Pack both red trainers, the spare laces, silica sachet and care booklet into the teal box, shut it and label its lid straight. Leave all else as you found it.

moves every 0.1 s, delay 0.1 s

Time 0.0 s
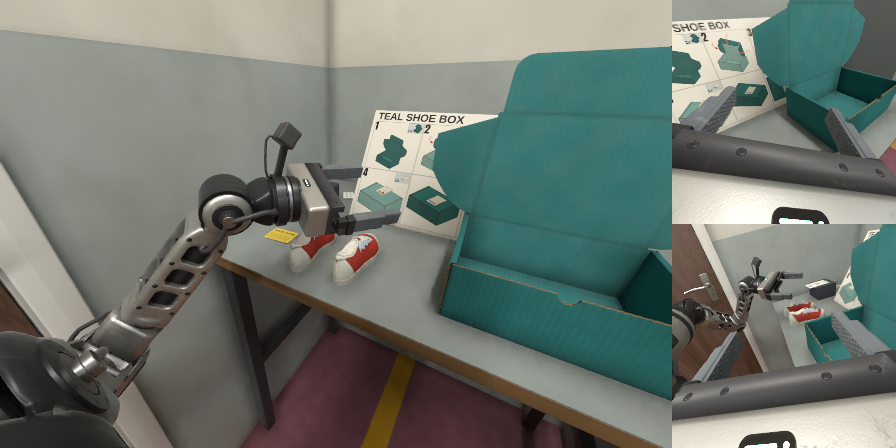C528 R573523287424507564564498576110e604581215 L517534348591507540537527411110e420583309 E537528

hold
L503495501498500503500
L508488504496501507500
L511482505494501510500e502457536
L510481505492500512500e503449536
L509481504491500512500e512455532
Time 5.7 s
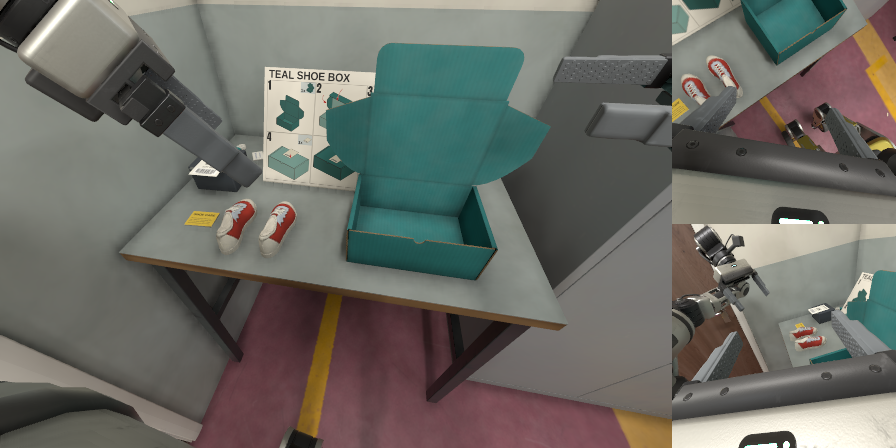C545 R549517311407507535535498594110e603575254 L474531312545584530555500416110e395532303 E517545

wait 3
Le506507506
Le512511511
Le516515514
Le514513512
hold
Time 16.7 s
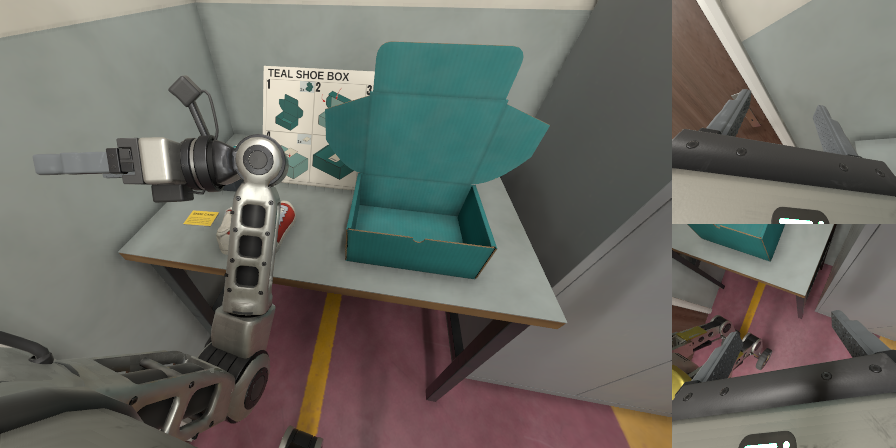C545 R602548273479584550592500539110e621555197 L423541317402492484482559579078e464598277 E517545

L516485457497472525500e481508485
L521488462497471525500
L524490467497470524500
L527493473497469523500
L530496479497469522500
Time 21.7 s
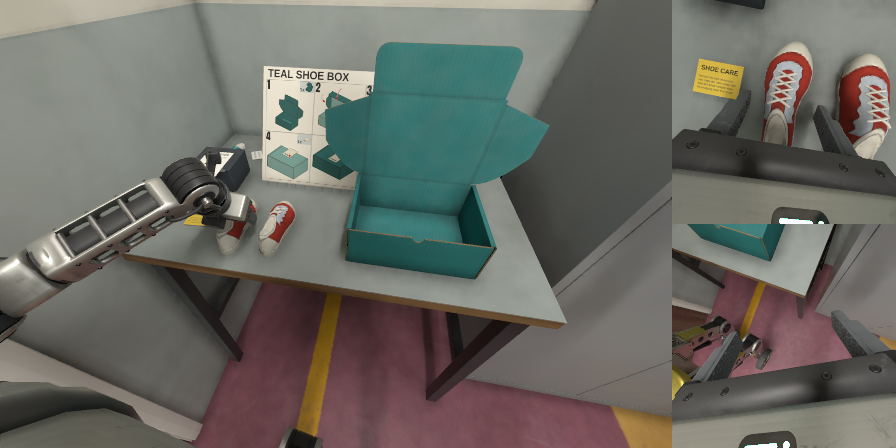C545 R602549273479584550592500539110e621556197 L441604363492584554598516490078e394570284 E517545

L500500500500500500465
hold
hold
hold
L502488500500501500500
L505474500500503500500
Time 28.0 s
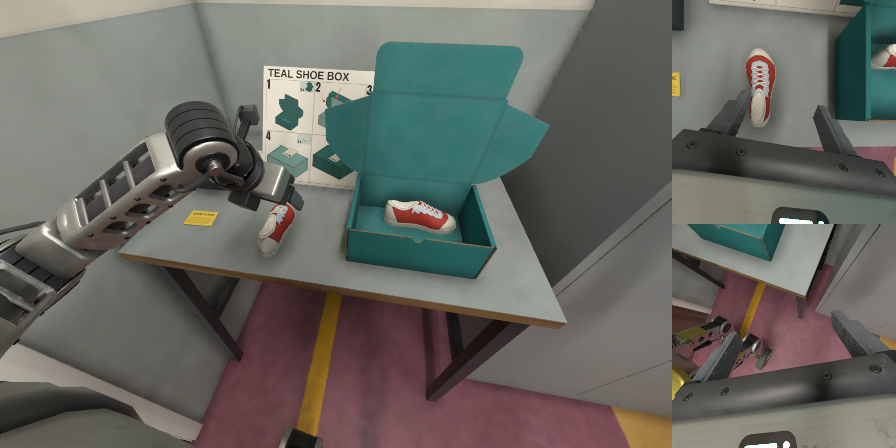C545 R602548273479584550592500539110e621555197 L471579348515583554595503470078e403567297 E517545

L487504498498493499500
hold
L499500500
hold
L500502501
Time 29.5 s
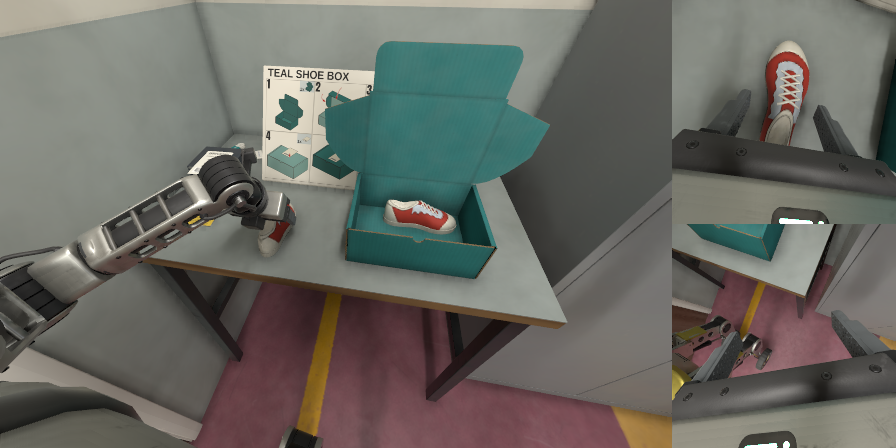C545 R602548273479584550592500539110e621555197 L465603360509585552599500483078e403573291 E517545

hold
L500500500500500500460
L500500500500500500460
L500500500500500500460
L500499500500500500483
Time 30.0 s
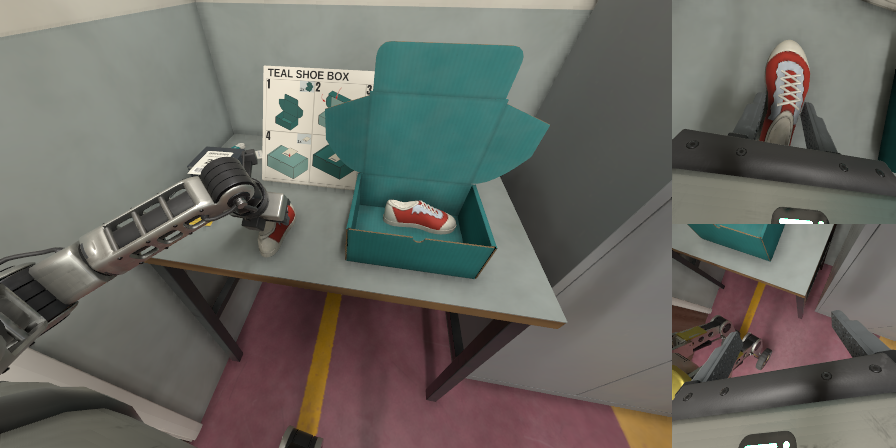C545 R602548273479584550592500539110e621555197 L465603360509585552599500483045e403573291 E517545

hold
hold
L500500500
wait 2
L501486500
L504472500500503500500
L516459499500511500500
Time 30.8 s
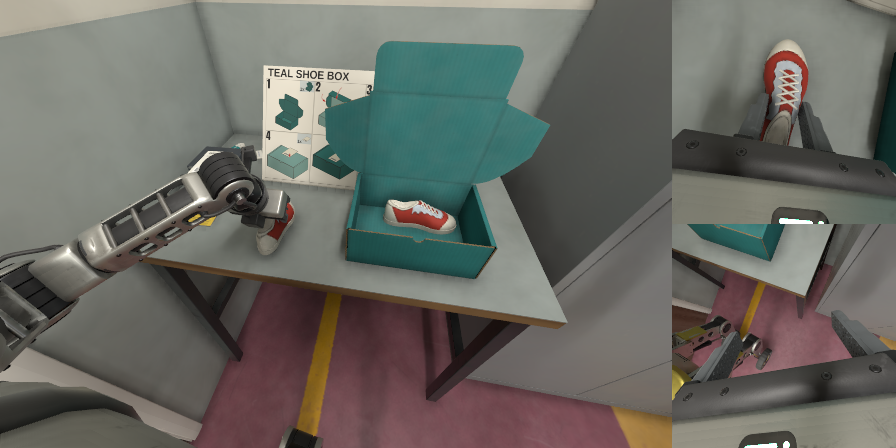C545 R602548273479584550592500539110e621555197 L466601360509585552599500483038e403573292 E517545

L529454497500520500500
L537453497500526500500
L541457496500528500500
L545465496500529500500
L549472495500529500500
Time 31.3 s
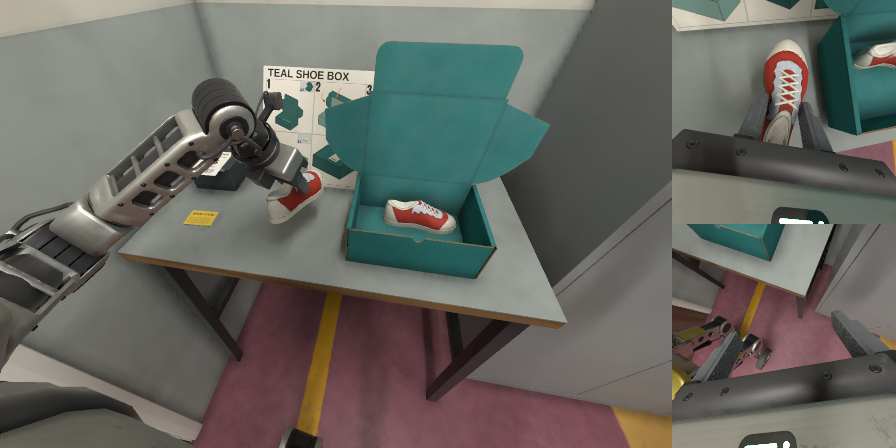C545 R602548273479584550592500539110e621555197 L483577359529585544583500445038e410566304 E517545

L551481495500529500500
L553488494501529499500
L556495494501529499500
L557499493500529499500e543497514
L558503493500529500500e546496511
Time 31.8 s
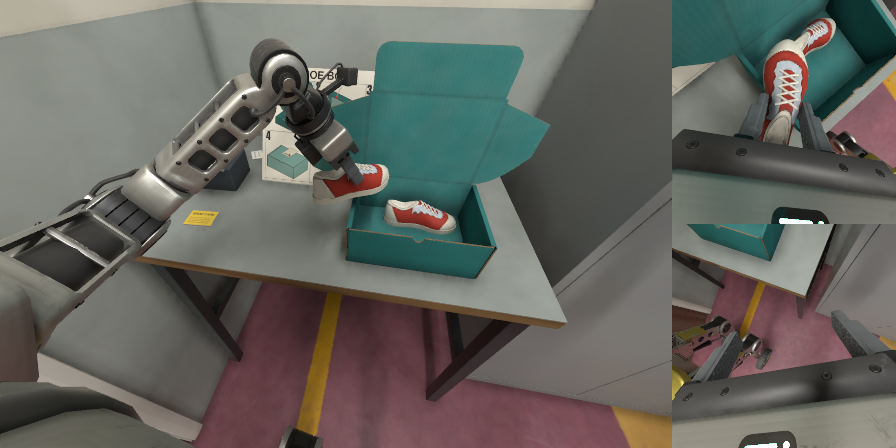C545 R602548273479584550592500539110e621555197 L511570356548585523543500410038e429562315 E517545

L559506493500529500500e548493509
L558507493500528499500
L554507493501526499500
L542505495501521500500
L529504497501515500500
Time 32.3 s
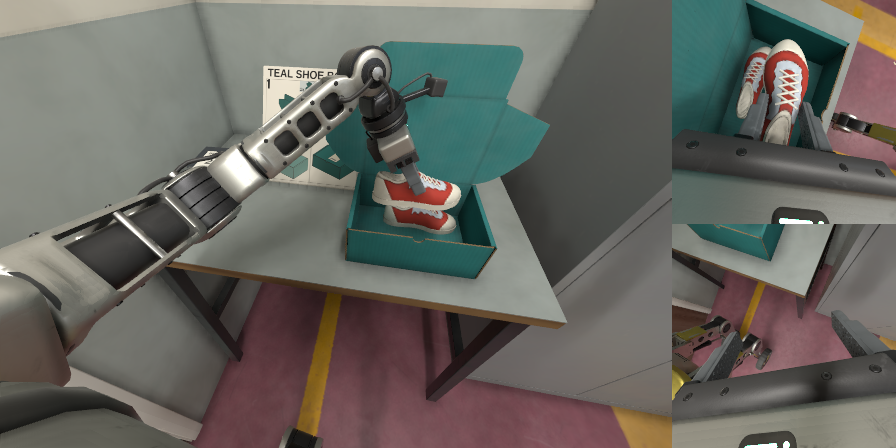C545 R602548273479584550592500539110e621555197 L541573352553585496492500400038e454557320 E517545

L514502499500507499500
hold
L500499500500500500500
hold
L500500500
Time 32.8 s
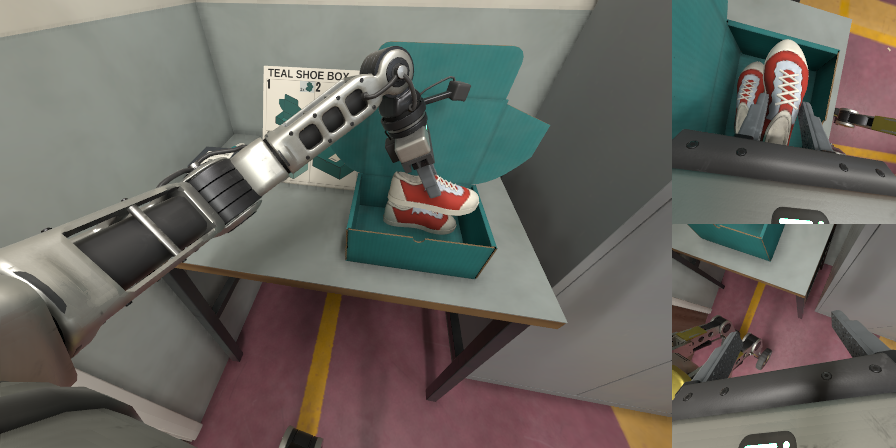C545 R602548273479584550592500539110e621555197 L547574352552585491483500402038e462554320 E517545

hold
hold
hold
L499500501
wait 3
L501512500
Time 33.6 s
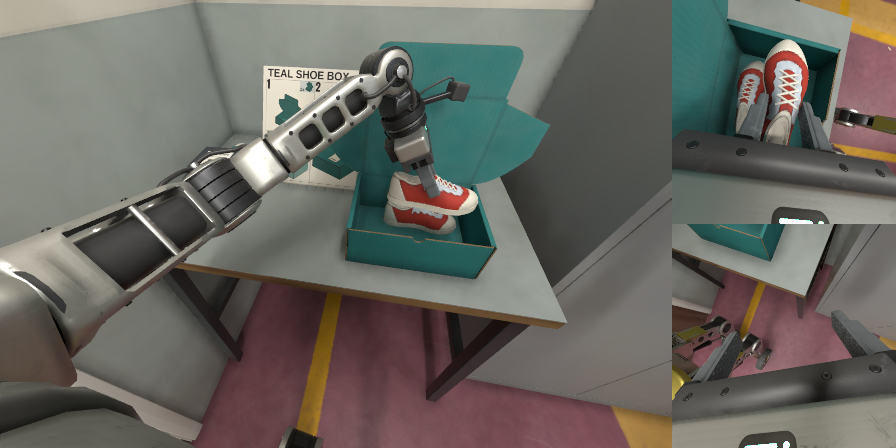C545 R602548273479584550592500539110e621555197 L547574352552585491483500402038e462554320 E517545

L502525500
L501538500
L500544500
L500544500
L500538500
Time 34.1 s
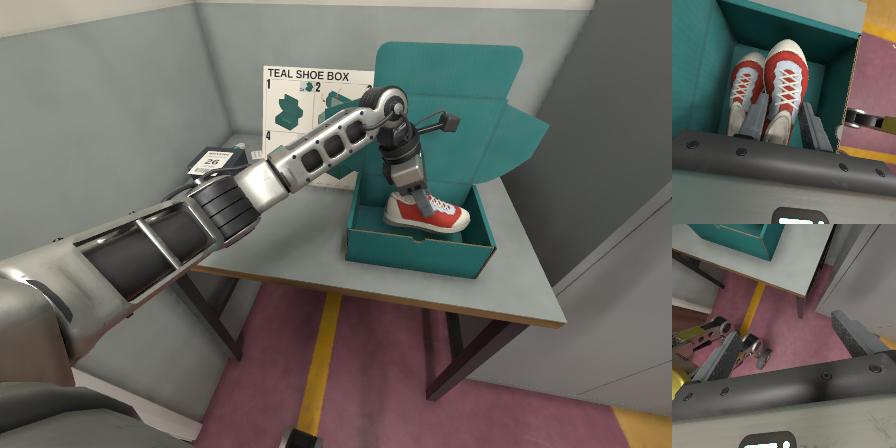C545 R602548273479584550592500539110e621555197 L547586352552585491483500402038e461561318 E517545

L500529500e501514492
L500520500500500500515
L500510500
L500505500
hold
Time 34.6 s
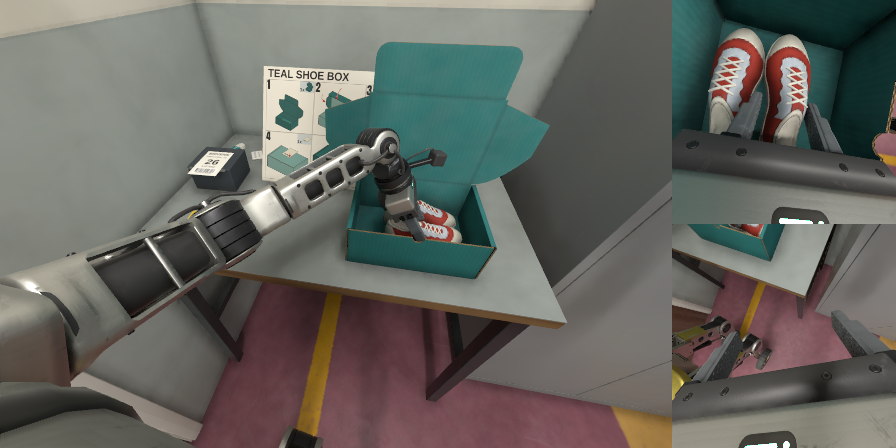C545 R602548273479584550592500539110e621556197 L547602352552585491483500402053e461567315 E517545

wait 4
L501499499
hold
hold
hold
R490497497500495500500 L500488500
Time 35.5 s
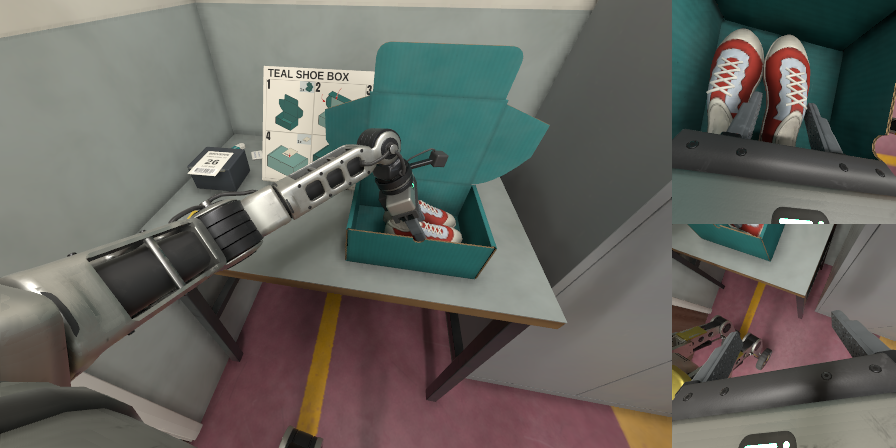C545 R602548273479584550592500539110e621555197 L547602352552585491483500402053e461566315 E517545

R479494493500491500500 L499474500
R472492491500488500500 L496463502500498500500
R470491491500487500500 L490460504500494500500
R472492492500487500500 L474465510500486500500
R477493493500490500500 L458475515500479500540
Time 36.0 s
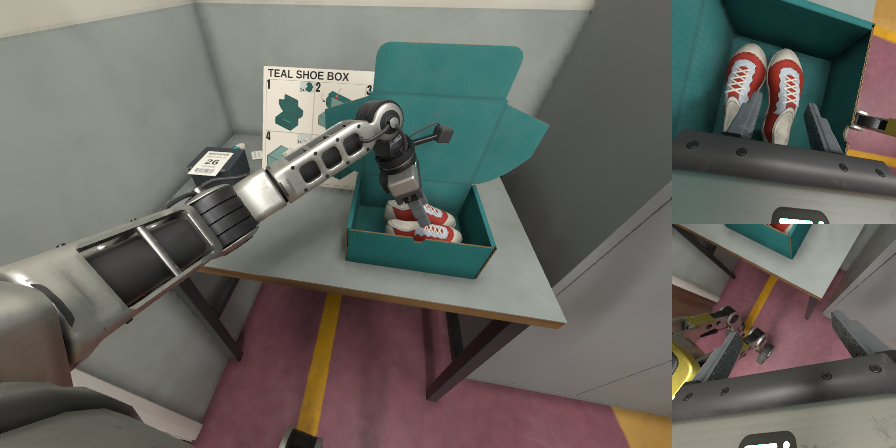C545 R591545270471584546584500554110e622553198 L546588352552585493487500401053e459562318 E517545

R486496495500494500500 L449486518500475500540e457508498
L446494518499473500540e457510494
R500500500 L445498519499472500515e458509491
L444498520500472500500
L444499519500473500500
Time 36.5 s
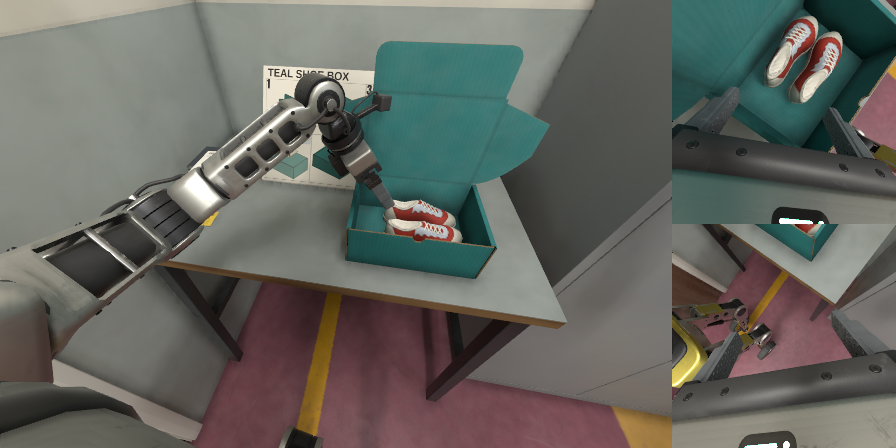C545 R585543267467584543579499562110e624550199 L519581361550585517532500405104e437565316 E517545

L444500519500473500500
L443501519499473501500
L442500519499473501500
L442500518500472500500
L442501517500472500500e476499487
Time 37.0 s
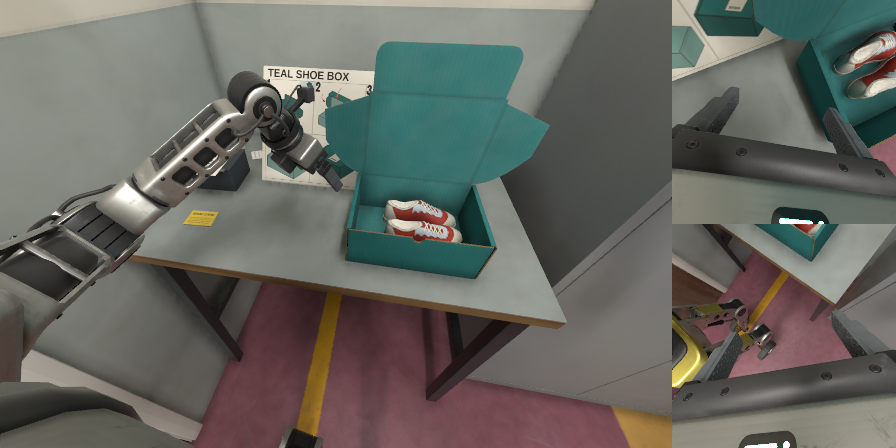C545 R585543267467584543579499562110e624550199 L492580371538585537571500429104e418565310 E517545

L442501517500473500500
L442500518499473501500
L441499517499472501500
L441500516500472501500
L441501516500473500500
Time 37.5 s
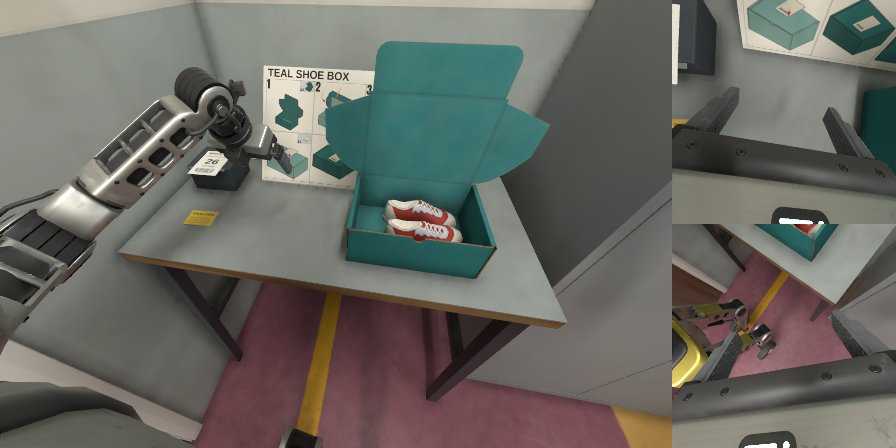C545 R585543267467584543579500562110e624550199 L457580381512585551598499478104e407562304 E517545

L442500516500473500500
L442500515500472501500
L442500515500472501500
L443499514500473500500
L446499513500475500500
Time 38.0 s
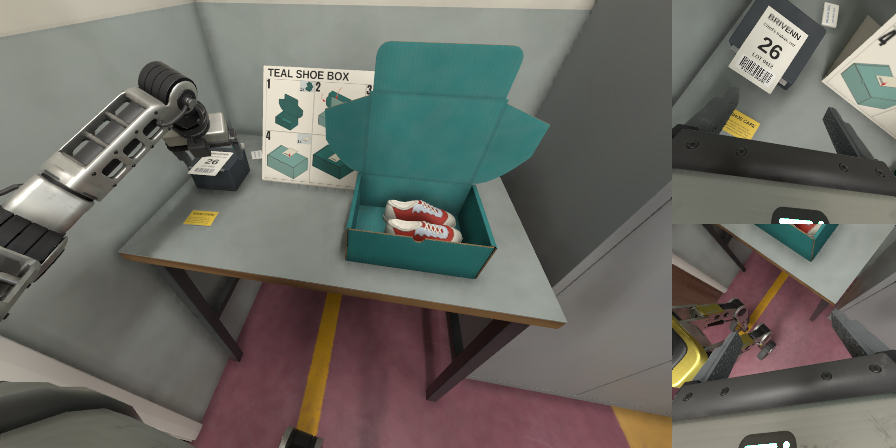C545 R585543267467584543579499562110e624550199 L426580389485586550596500529104e402559302 E517545

L458500510500481501500
L472500507500487501500
L487500503500493501500
L496500501
L500500500500500500500
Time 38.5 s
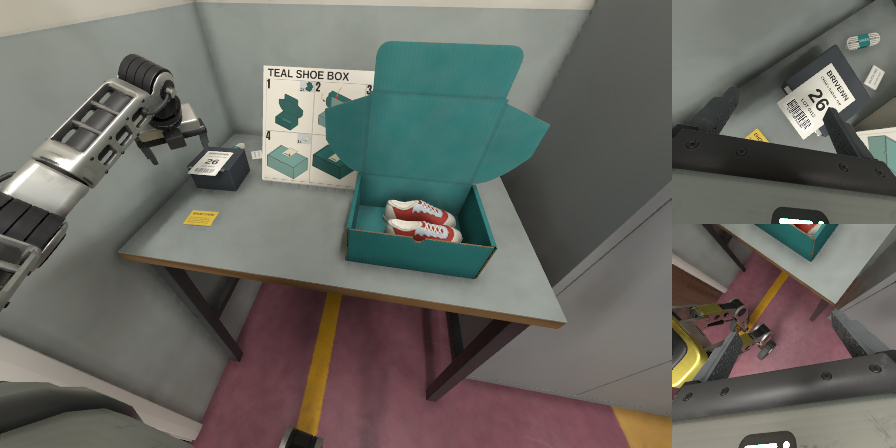C545 R585543267467584543579499562110e624550199 L406580393470586542582500558104e403556304 E517545

hold
B501500500
B508500500
B520500500
B534500500
B547500500
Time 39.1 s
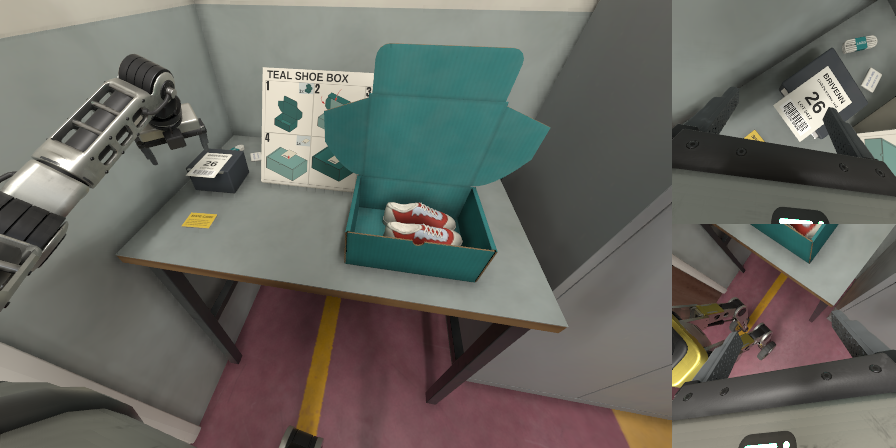C545 R585543268467584543579499562110e624550200 L406580394470586543582500558104e403556305 E517545

B556500500
L501501501 B561500500
B561500501
B558500501
B551500500
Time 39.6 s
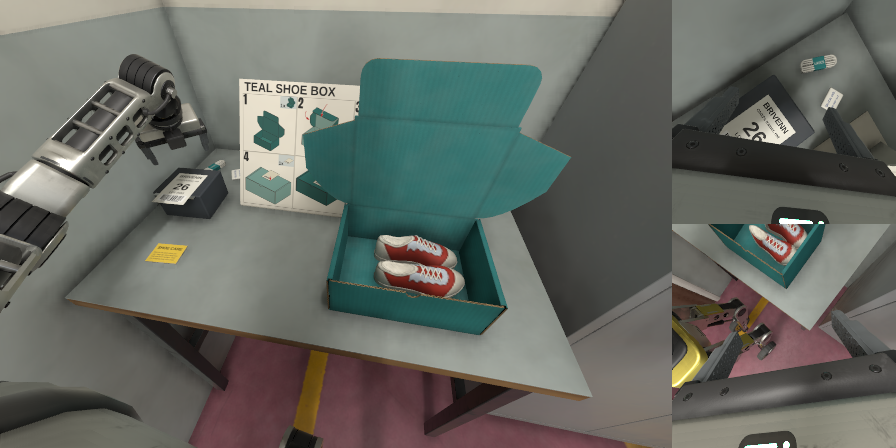C545 R585543267467584543579499562110e625550202 L406580393470586542582500557104e404556307 E517545

B541500500
B528500500
B513500500
hold
R499499498500500500500
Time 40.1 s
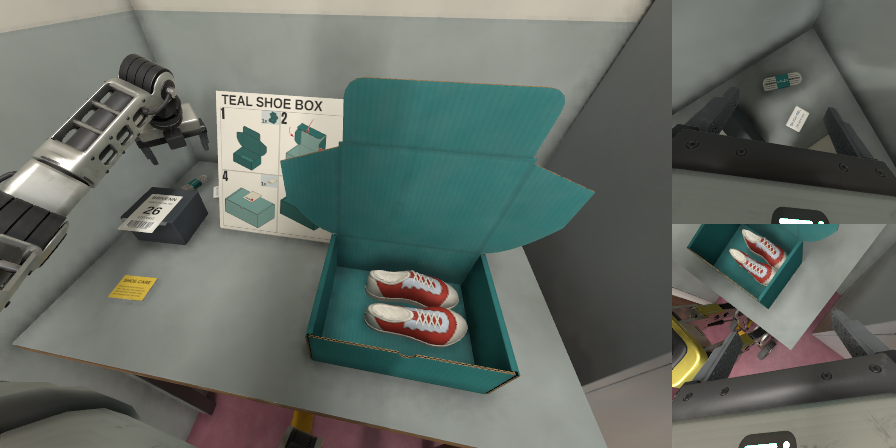C545 R585543267467584543579500562110e624550199 L406581393470586542582500558104e403556304 E517545

hold
hold
hold
hold
hold
R500503500e500503500 L500499500e500502501
